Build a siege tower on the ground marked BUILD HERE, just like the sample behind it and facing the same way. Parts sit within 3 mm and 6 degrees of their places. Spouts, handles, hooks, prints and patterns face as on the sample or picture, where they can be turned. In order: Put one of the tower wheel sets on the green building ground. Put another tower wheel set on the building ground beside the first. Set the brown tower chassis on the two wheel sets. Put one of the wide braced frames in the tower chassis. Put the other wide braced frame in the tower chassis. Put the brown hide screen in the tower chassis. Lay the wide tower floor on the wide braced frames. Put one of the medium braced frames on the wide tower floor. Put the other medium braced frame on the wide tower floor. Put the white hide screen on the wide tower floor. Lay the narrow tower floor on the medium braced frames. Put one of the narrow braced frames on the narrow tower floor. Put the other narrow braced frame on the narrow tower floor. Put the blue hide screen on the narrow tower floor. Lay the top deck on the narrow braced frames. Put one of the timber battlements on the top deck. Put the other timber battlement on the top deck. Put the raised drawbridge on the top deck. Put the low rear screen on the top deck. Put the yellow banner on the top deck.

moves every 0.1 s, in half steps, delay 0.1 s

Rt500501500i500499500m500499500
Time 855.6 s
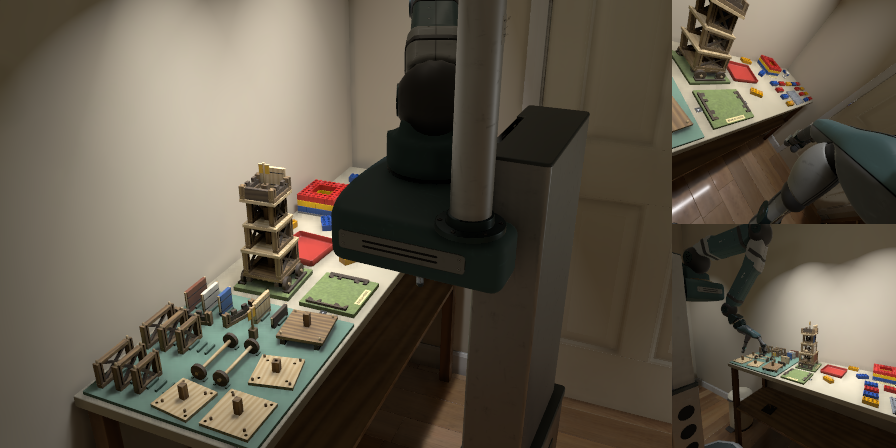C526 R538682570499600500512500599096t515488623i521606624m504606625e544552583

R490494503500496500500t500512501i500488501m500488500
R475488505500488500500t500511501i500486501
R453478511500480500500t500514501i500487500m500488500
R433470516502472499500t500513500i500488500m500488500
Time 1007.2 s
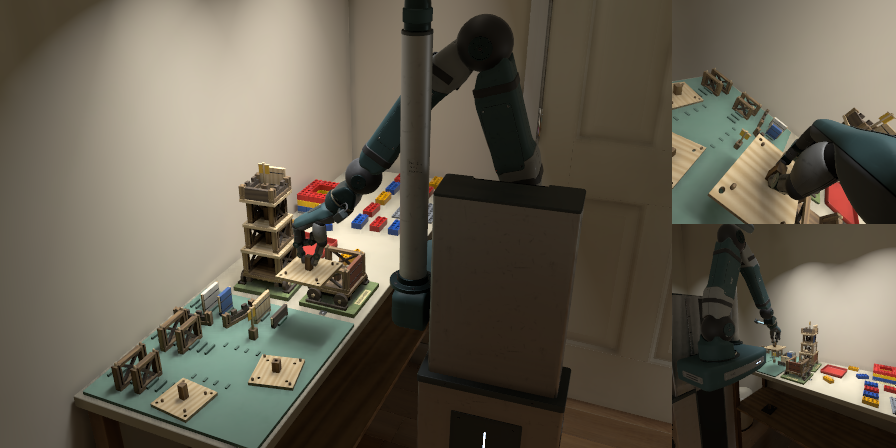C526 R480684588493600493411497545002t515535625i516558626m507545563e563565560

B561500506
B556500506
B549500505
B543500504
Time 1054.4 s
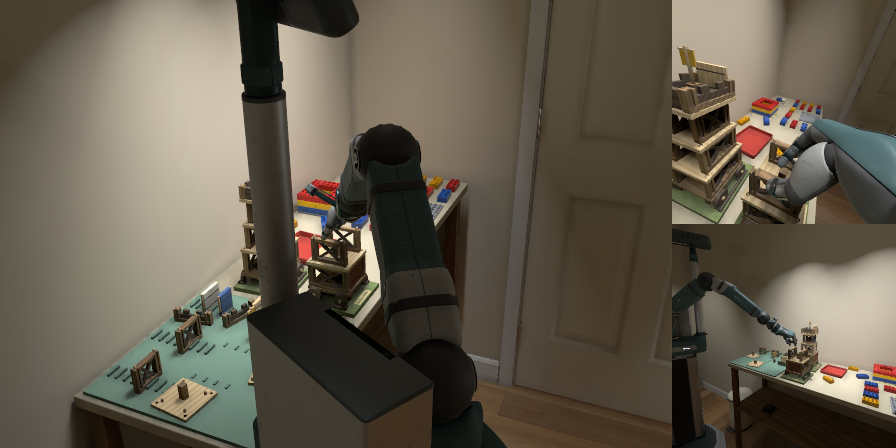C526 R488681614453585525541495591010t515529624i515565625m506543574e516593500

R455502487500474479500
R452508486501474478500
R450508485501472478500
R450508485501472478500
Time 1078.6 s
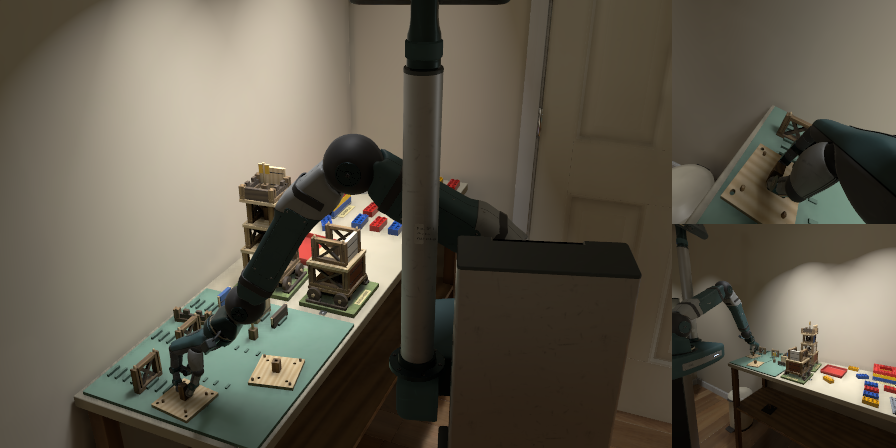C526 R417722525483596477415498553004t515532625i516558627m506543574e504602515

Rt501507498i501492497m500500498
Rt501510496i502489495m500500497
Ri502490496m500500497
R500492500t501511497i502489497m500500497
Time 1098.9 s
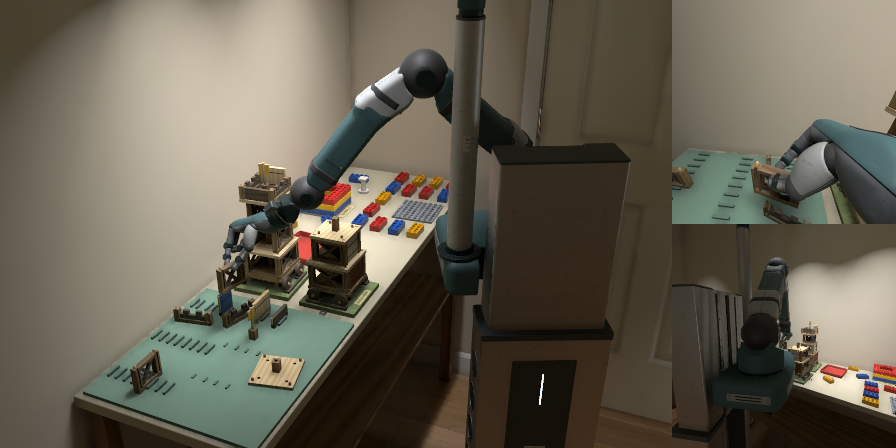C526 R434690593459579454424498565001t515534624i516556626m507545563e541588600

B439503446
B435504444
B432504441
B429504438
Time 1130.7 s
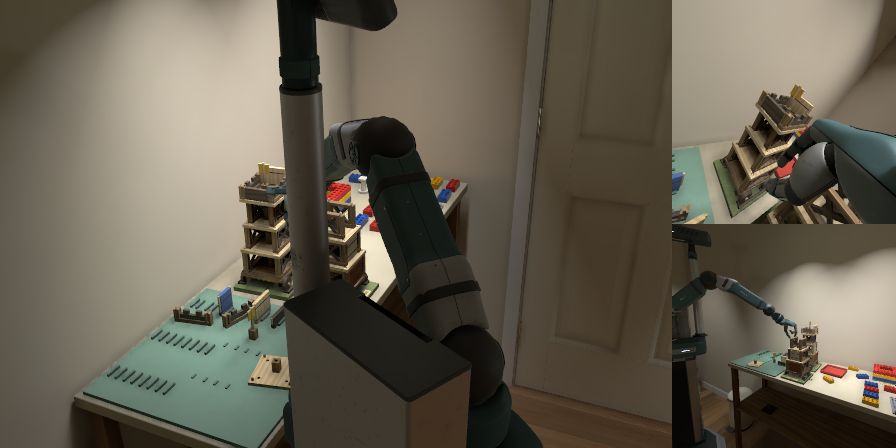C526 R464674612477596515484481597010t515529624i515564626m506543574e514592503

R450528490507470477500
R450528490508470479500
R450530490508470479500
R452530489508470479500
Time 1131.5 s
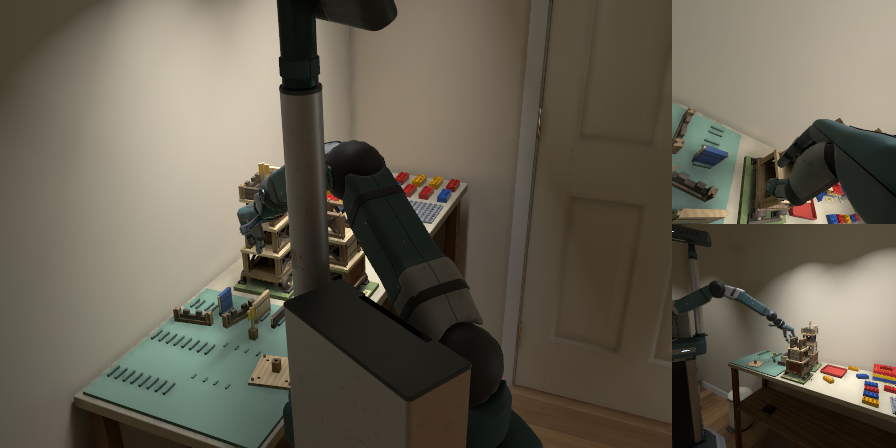C526 R444687608502597523438484577010t515529624i515564626m506543574e503603506

R451530487509470481500
R451530487511470480500
R451530487511470480500
R453534488511470480500
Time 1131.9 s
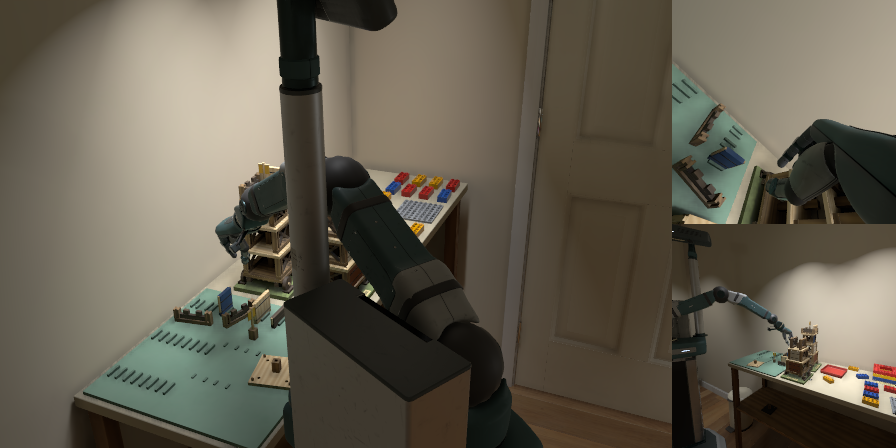C526 R435693606511594531421490560010t515529624i515564626m506543574e497609507

R457544490510474482500
R464552491508478486500
R480552493505488493500
R491544496
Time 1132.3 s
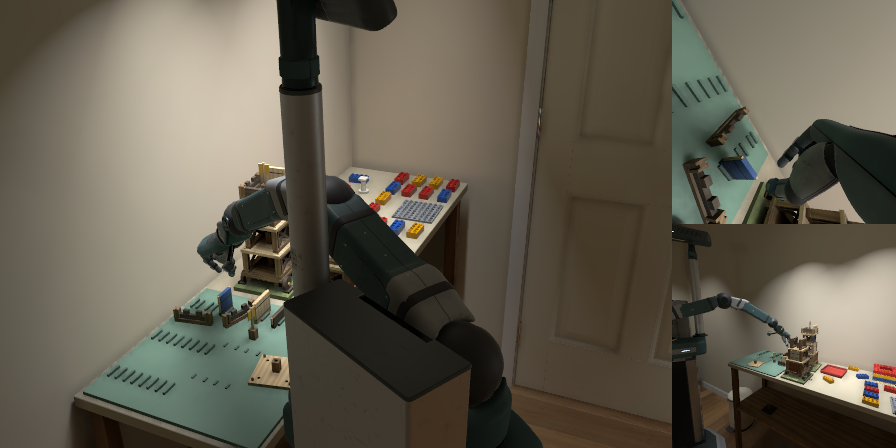C526 R426702604517590540410497543010t515529624i515564626m506543574e492618508

R499524498
hold
hold
hold
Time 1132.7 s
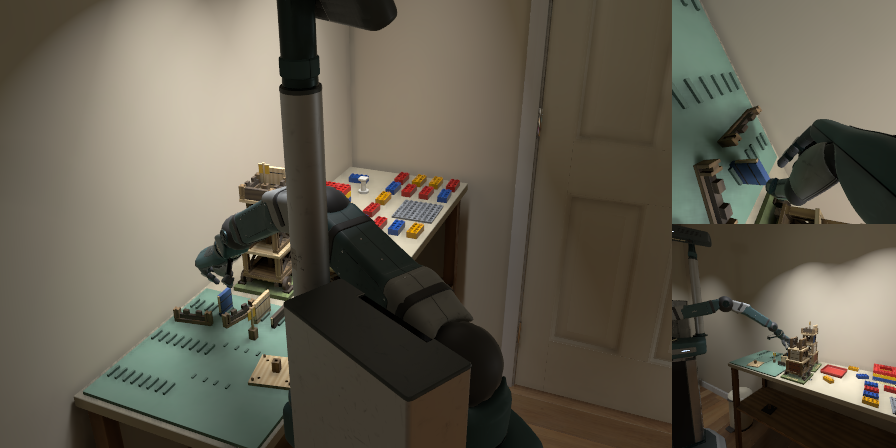C526 R425708604517589542409498541010t515529624i515564626m506543574e491622509

R500502500
R500510500
R502520499
R502524499
R502526499502498499500
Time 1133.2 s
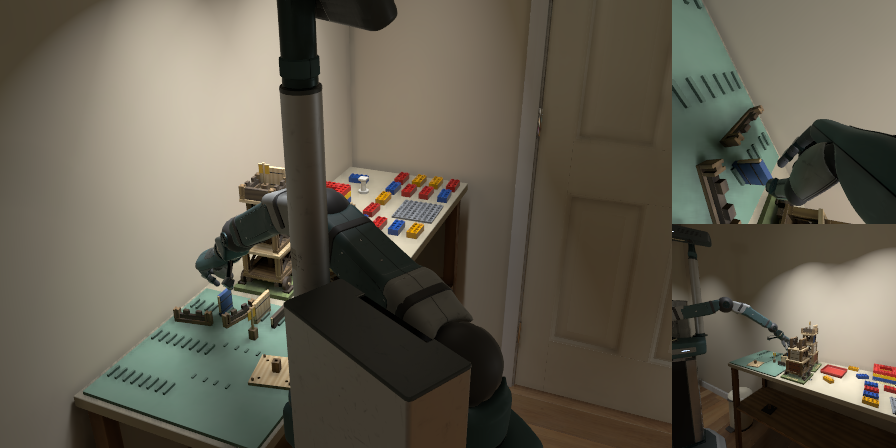C526 R425710604517589541409498541010t515529624i515564626m506543574e490623509

R500526500
R500524500500500500500
hold
hold
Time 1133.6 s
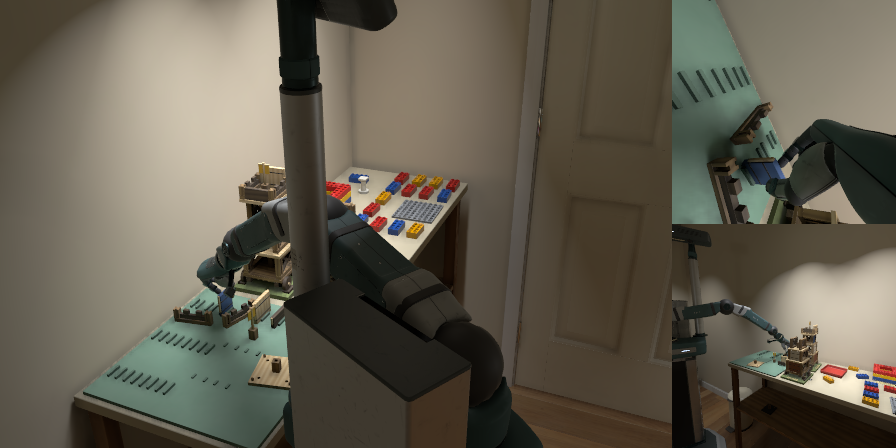C526 R425716604517589542409498541010t515529624i515564626m506543574e490626510

R500500500
hold
Rt500505500i501494500
hold
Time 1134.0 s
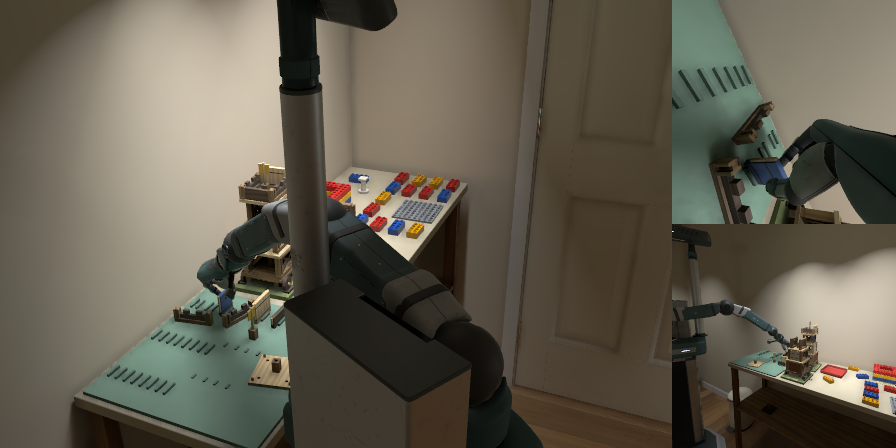C526 R425716604517589542409498541010t515529624i515564626m506543574e490627510

Ri500494500
Rt500504500i500494500
Rt499504500i500494500
Rt500504500i501494500
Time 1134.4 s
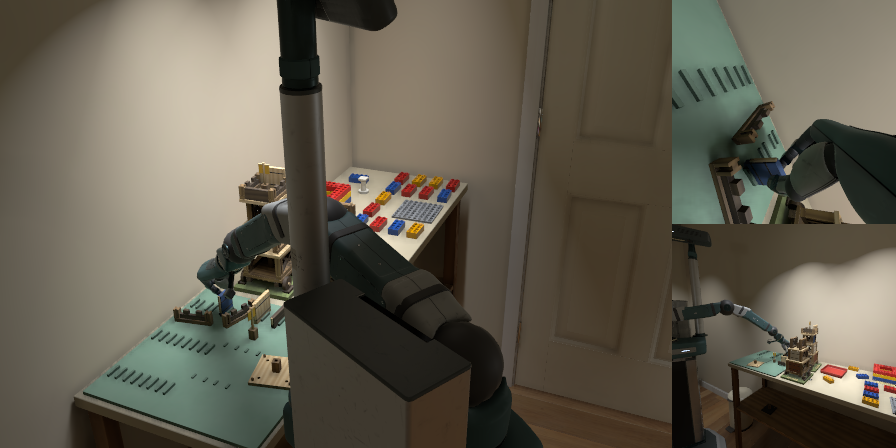C526 R425716604517589542409498541001t516534624i516558626m506543574e490627510

Rt500502499i501496498
Rt500506498i501493497m500500498
R502498499t501510497i502490496m500500497
R502484499t501510497i501491497m500500497
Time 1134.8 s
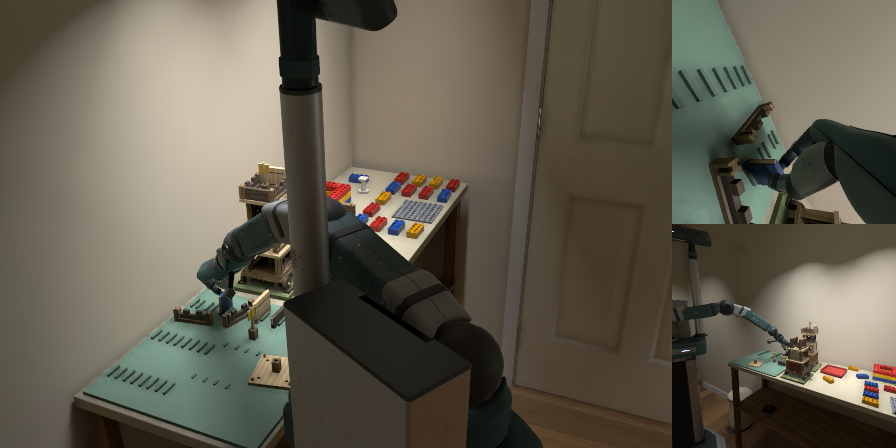C526 R425716604517589542409498541000t515534625i516555626m506543574e490627510

R501468497t501510497m500500497
R496454486500498500500m500500497
R493446472500496500500i502490496m500500497
R488446444500494500500
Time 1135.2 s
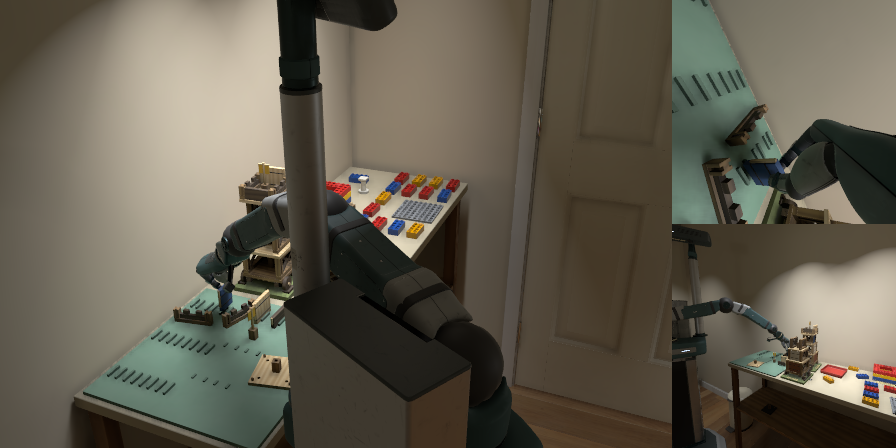C526 R425711603517589542409498540000t515536624i516555626m506543570e490622509

R485448419500492500500m500500497
R482450406500490500500
R481454404500488500500i501490497m500500497
R478456404499488498500
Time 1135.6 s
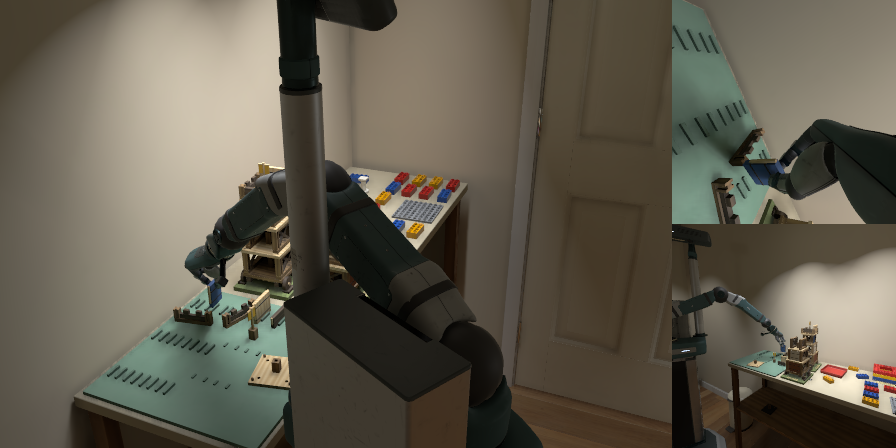C526 R422700588514589543406497535000t515536624i517555625m506544566e491606500

R478454404499488498500m500501497
R479454405499488498500
R482458411500488500500
R486468429500490500500
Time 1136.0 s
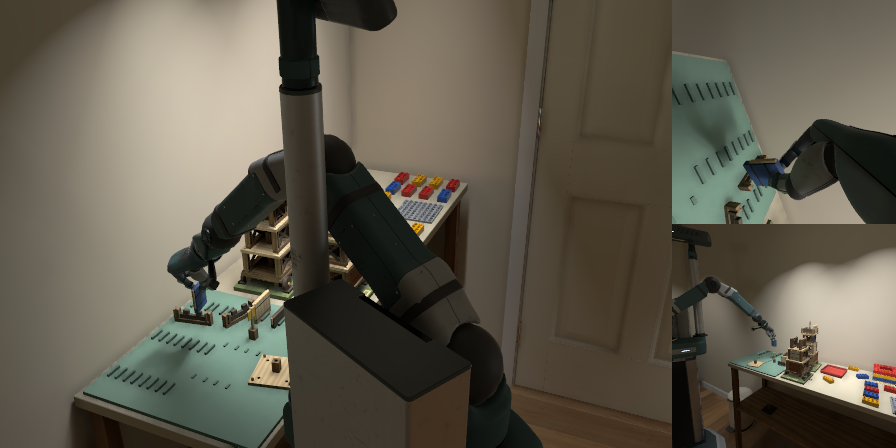C526 R418690568510589545403498526000t515536624i516555626m506544563e493592489

R488478452497494499500
R492488475
hold
R499500498500500500500
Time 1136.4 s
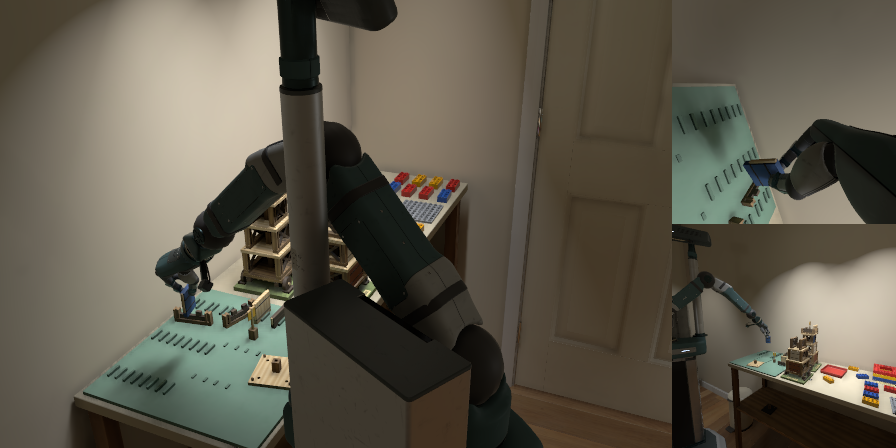C526 R416685557508589544402498521000t515536624i516555626m506545563e494586483

hold
hold
hold
B506500501
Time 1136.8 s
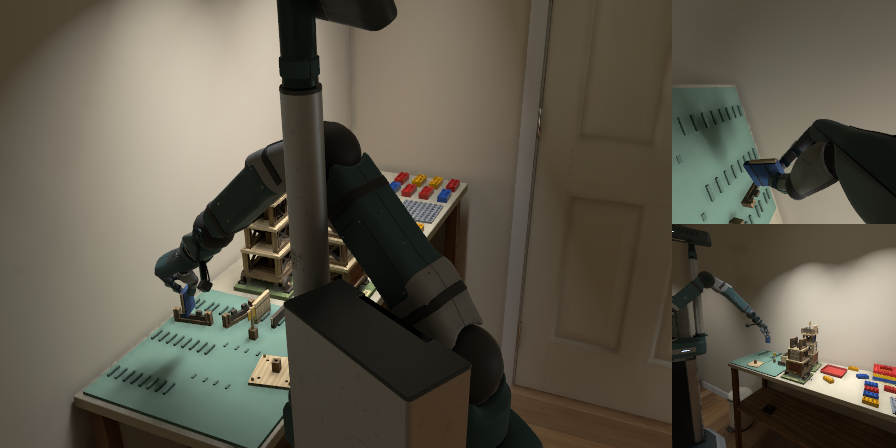C526 R416685557507589544402498521000t515536624i516555626m506545563e494586483

B518500503
B531500505
B542500507
B552500508
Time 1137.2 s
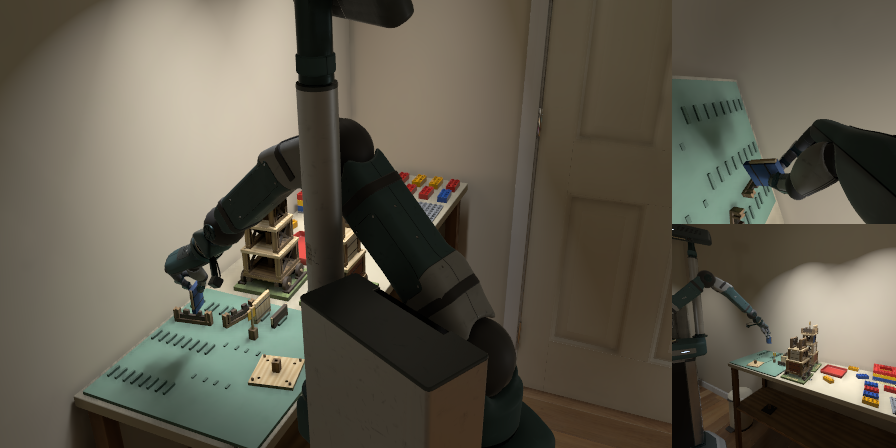C526 R422685561507589544402498520000t515536624i516555626m506545563e499586486

B559501510
B564501511
B566501510
B565500509
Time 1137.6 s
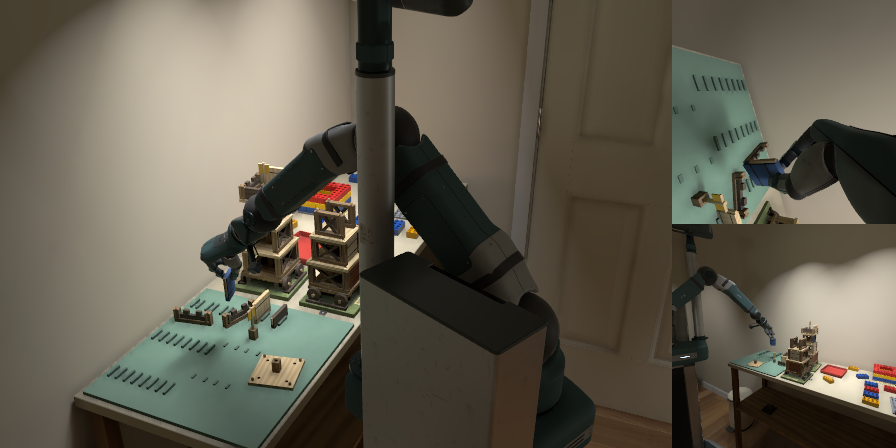C526 R438685574506589545401498517000t515536624i516555626m506545563e517586500

B561500510
B555501510
B546501509
B536500505
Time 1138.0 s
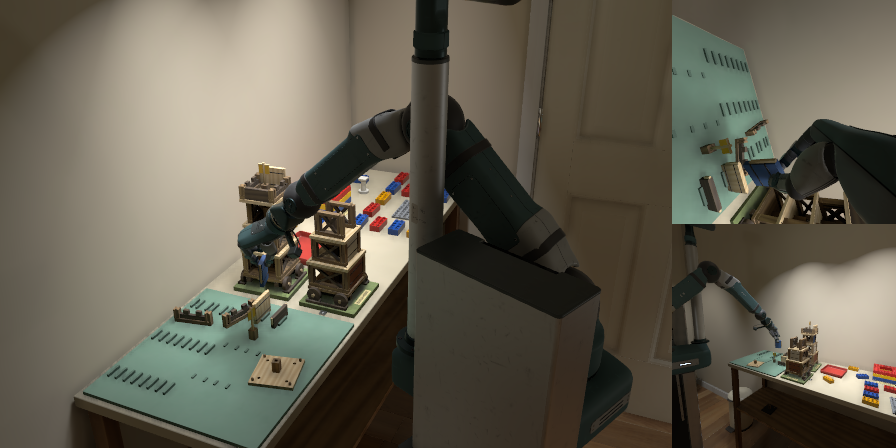C526 R453685586504589545401498514000t515536624i516555626m506545563e535586516

B524500502
B512500502
Rt502509497
hold
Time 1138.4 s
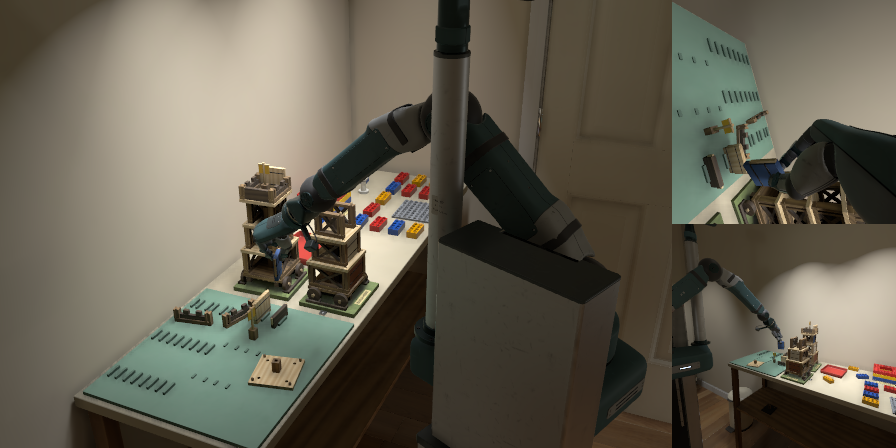C526 R459685591504589545401498513000t515536624i516555626m506545563e543586523

hold
hold
hold
hold
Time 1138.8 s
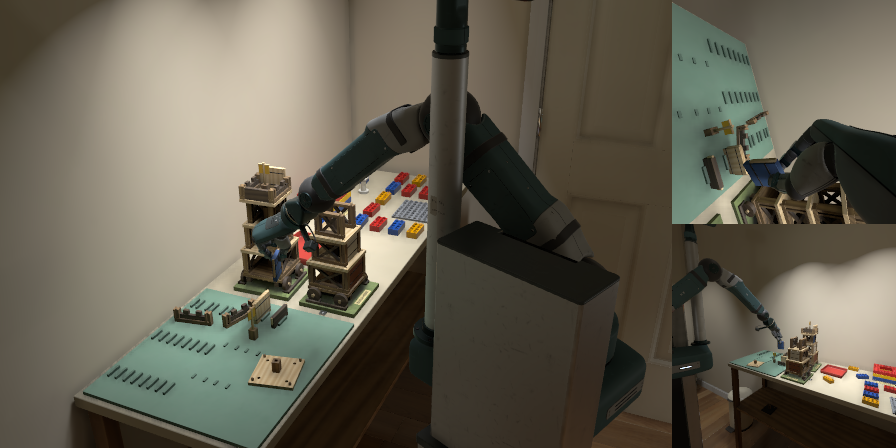C526 R459685591504589545401498513000t516535624i516555626m506545563e543586523

R507482505
R515460510500502500500
R525436515500504500500
R531418521500506500500
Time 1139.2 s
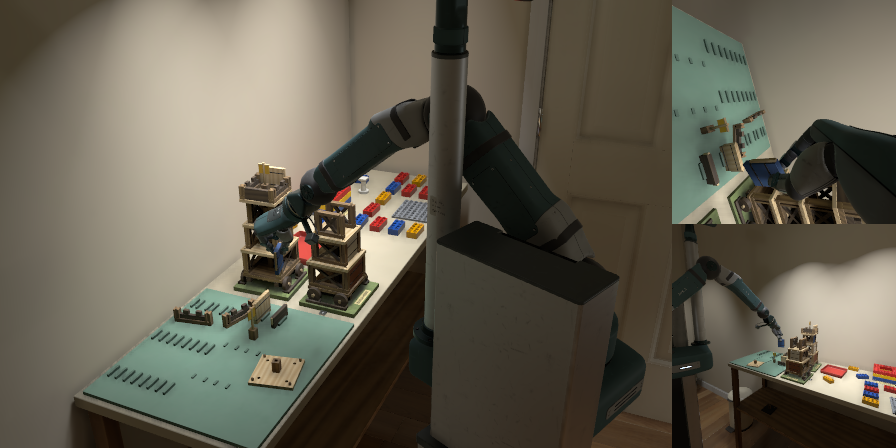C526 R461680592505589545401498514000t516535624i516555626m506545563e545584522

R537410527500508500500
R543410530500508500500
R552418537500510500500
R561428545500512500500
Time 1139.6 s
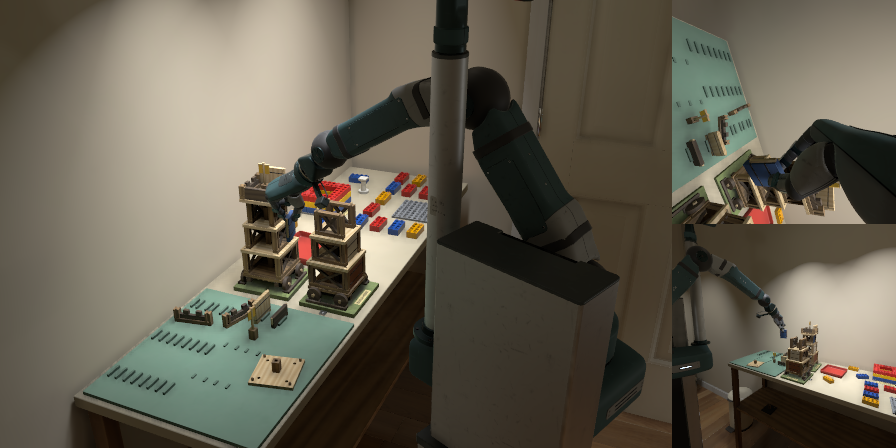C526 R469661598507589545402498520000t516535624i516555626m506545563e553578519

R572444553500514500500
R577460557500516500500
R581470559502516499500
R583480558501516497500
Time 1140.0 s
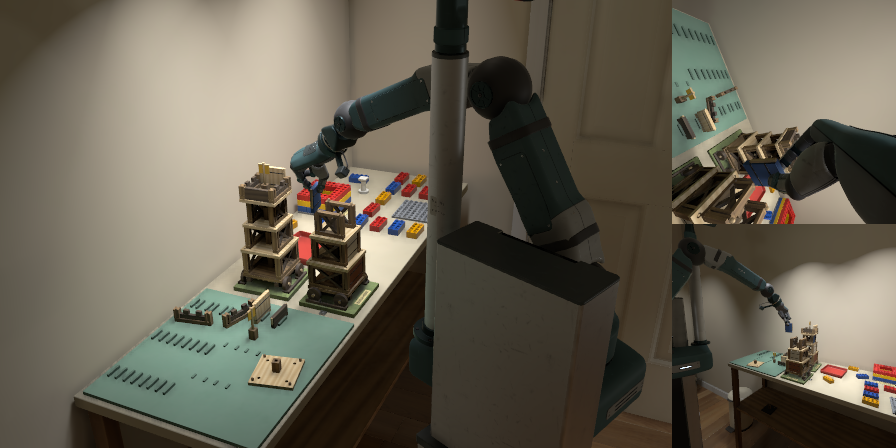C526 R484650609512589544405497531000t516535624i516555626m506545563e561574518

R575500553499516498500
R560522544500512500500
R537536527502506499500
R516536511
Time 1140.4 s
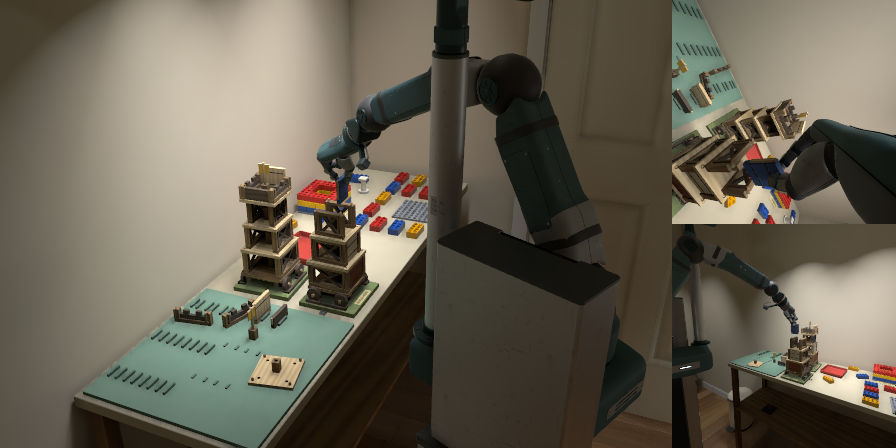C526 R498652619517589543408498540000t516535624i516555626m506545563e565573520

R505522501
hold
hold
hold
R496504500505490493500
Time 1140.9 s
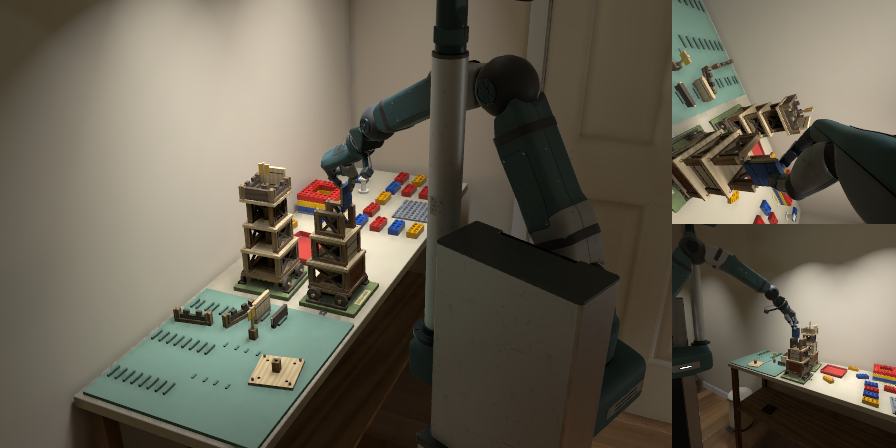C526 R499656619517589543408498540000t516535624i516555626m506545563e565574522

R494508501508482486500
R496512500507486489500
R499510498
R500506496
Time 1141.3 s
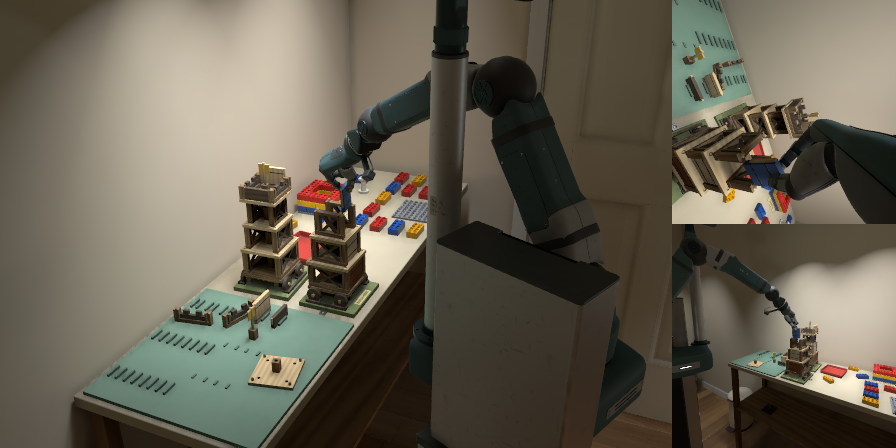C526 R498657620519586548405503532000t516535624i516555626m506545563e564575522

R496502493
R497504495499502503500
R502506499496506505500
R506508506493514509500
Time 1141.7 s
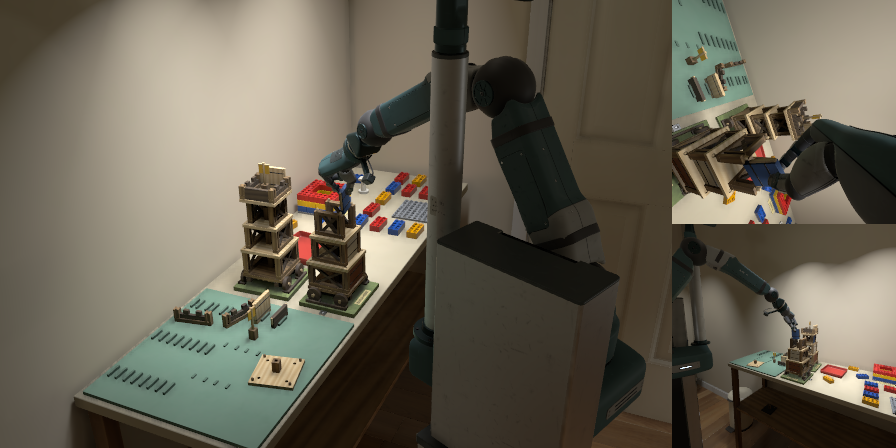C526 R498658619518586548405502532000t516535624i516555626m506545563e564575522

R507508508491518512500
R506504506493512509500
hold
hold
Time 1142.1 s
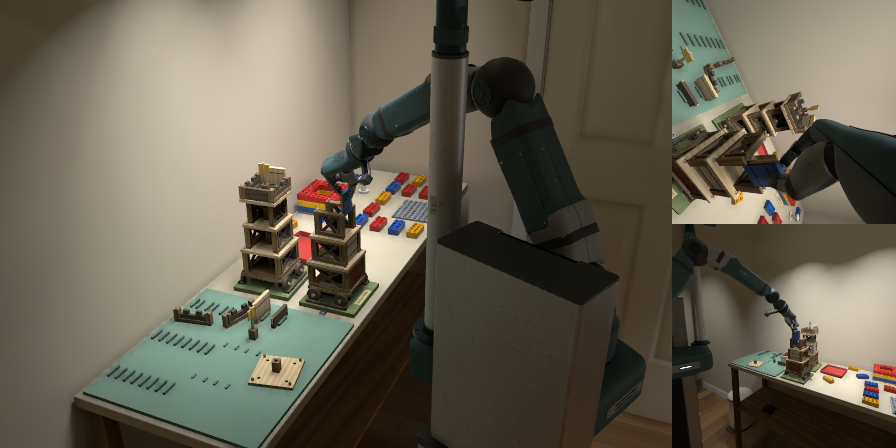C526 R499660620517589542409498541000t516535624i516555626m506545563e564575523

R500500500
R500502500
R500506500501500502500
R501512497
R501516497
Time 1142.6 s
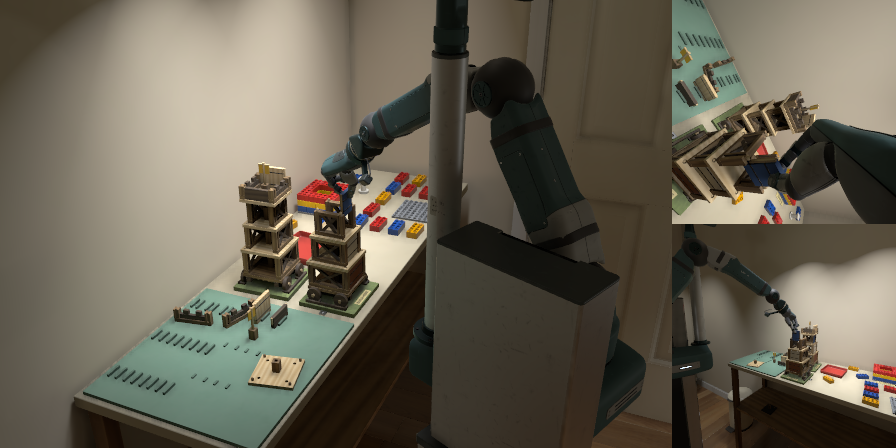C526 R499660620517589542409498541000t516535624i516555626m506545563e564575524

R500514500
R500508500
R500502500
hold
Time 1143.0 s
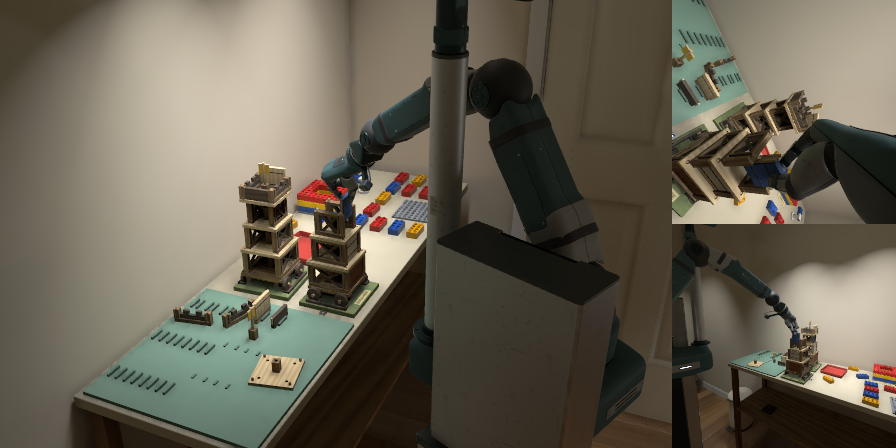C526 R499663620517589542409498541000t516535624i516555626m506545563e563576524

hold
R500514500
R501528502498502501500
R501536502
